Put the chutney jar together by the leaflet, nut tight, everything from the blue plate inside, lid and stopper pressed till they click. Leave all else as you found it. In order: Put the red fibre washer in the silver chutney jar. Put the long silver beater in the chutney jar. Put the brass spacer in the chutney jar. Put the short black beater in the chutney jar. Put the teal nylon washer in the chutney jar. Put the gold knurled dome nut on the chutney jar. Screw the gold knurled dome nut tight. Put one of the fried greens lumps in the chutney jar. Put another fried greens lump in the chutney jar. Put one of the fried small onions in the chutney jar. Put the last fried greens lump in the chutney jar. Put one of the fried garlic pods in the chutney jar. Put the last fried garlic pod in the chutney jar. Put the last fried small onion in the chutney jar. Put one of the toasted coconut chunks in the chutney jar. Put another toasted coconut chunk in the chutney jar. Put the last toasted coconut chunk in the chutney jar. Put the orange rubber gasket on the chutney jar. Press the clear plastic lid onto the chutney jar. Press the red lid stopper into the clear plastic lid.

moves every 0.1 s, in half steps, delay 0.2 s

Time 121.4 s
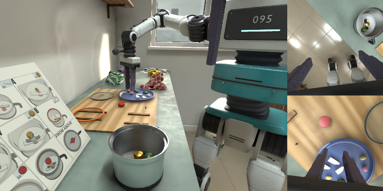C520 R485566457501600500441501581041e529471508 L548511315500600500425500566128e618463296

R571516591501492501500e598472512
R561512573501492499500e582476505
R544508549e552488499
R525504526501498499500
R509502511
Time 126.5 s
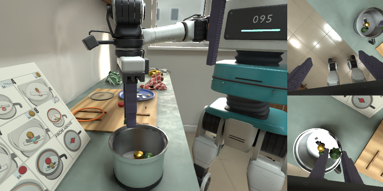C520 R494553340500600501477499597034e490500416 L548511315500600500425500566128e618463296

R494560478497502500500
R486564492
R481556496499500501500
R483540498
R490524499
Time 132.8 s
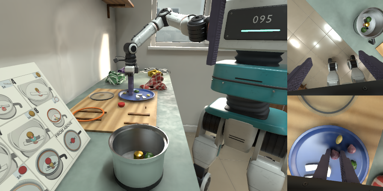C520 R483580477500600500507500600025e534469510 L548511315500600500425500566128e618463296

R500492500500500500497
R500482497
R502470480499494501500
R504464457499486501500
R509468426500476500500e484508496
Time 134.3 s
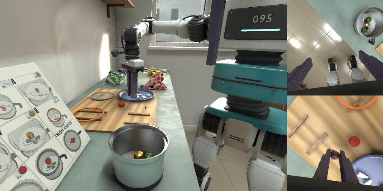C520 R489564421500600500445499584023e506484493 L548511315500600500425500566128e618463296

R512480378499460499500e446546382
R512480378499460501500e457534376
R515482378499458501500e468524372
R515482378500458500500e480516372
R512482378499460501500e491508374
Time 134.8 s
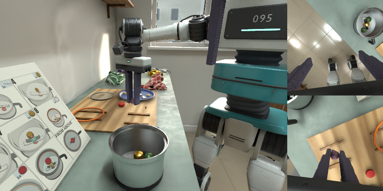C520 R493558387500600500417500556023e489499461 L548511315500600500425500566128e618463296

R514484376499460501500e503502377
R515486378499458501500e512496378
R514490376499458501500e523490382
R513496381497460500500
R510510398497466500500
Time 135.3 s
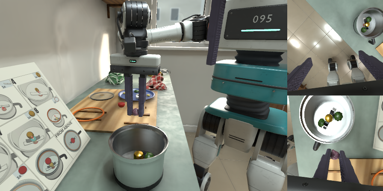C520 R497554353500600501402500519023e487501426 L548511315500600500425500566128e618463296

R508528420497474500500
R505548447496484502500
R502562469
R499562477499500501500
R499554480
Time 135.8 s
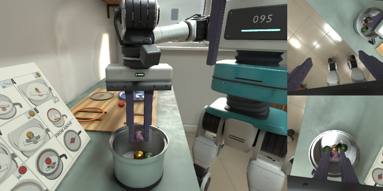C520 R500558328500600501400500490023e496501402 L548511315500600500425500566128e618463296

R501540484
R501524490
R500512494
hold
hold
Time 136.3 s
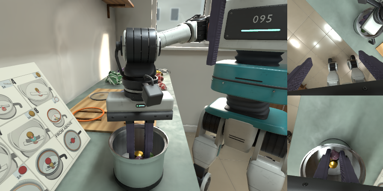C520 R500571323500600501400500490023e500506398 L548511315500600500425500566128e618463296

hold
R500500500500500500509
hold
hold
hold
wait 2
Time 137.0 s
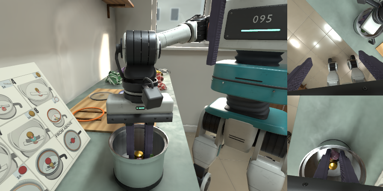C520 R500572323500600500400500490031e500506398 L548511315500600500425500566128e618463296

R500490500
R500476500
R499454501
R499432504499500499500e488464508
R499428521
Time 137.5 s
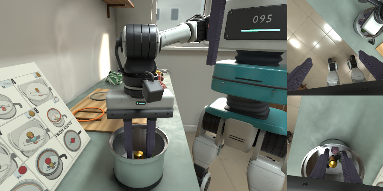C520 R500568323500600500400500490032e500505398 L548511315500600500425500566128e618463296

R498442550
R494464579500500500512
R494488606
R493504622
R493508628
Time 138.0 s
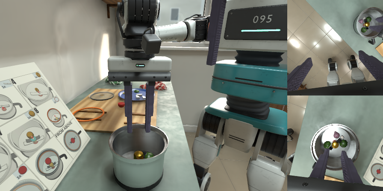C520 R499553336499600499400499490032e493499408 L548511315500600500425500566128e618463296

R493510628
R493514630503498497500
R493516630
R493516628
R493516628
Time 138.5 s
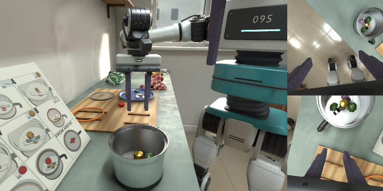C520 R497555371499600498401499489044e486501442 L548511315500600500425500566128e618463296

R493518628
R493516628
R493516628
R493516628
R495516626e593434600
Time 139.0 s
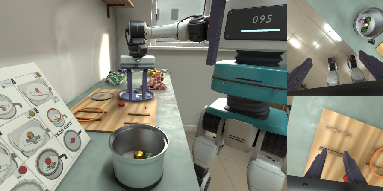C520 R495560407500600499401499489044e495493479 L548511315500600500425500566128e618463296

R492514626
R492514626
R493516628
R492514626e598454539
R492514626e590468529
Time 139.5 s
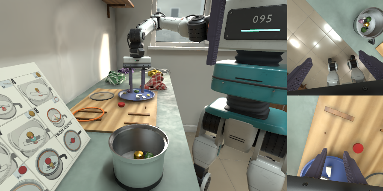C520 R493564442500600499401500489044e522475505 L548511315500600500425500566128e618463296

R492516626e580476523
R493516622e567482516
R494514618e554490509
R497510598e538496506
R495506567e521500503
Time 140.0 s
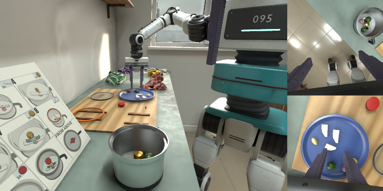C520 R491569476500600499401500489044e546466513 L548511315500600500425500566128e618463296

R497504538
R499502516
hold
hold
hold
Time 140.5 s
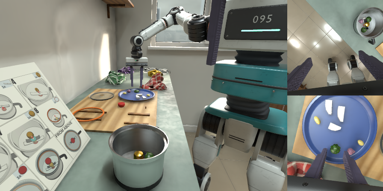C520 R491570489500600499401500489044e552466514 L548511315500600500425500566128e618463296

R499512499
R499524499
R499534499
R500536500501500501497
R500532500
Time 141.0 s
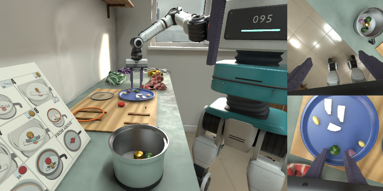C520 R491574489500600500401500489044e550467514 L548511315500600500425500566128e618463296

R500522500
R500510500500500500497
hold
R500500500500500500497
hold
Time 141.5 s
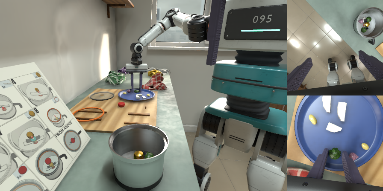C520 R491580489500600500401500489038e547468514 L548511315500600500425500566128e618463296

R500500500500500500497
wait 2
R500492500
R500480497
R501470479
R501466455
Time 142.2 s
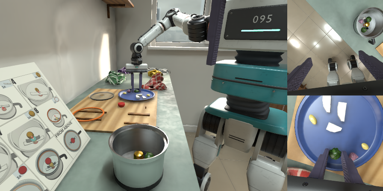C520 R491579489500600500401500489034e547468514 L548511315500600500425500566128e618463296

R503468423500498500500e483500495
R506474396499496499500e463508493
R506480382499496499500e443514488
R507482378501496499500e429520483
R507482375500496500500e420532477
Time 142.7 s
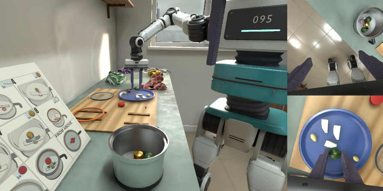C520 R491571473500600500401500488034e544467513 L548511315500600500425500566128e618463296

R505482374499496499500e411540469
R505482374499496499500e404548457
R508484374500496500500
R507482375500496500500
R507482375499496499500
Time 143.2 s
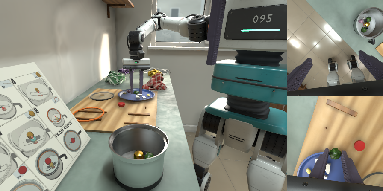C520 R493566438500600500401500484034e520477504 L548511315500600500425500566128e618463296

R505482374497496500500
R505482374499496501500
R507482375500496500500
R507482375500494500500e449536370
R505482374
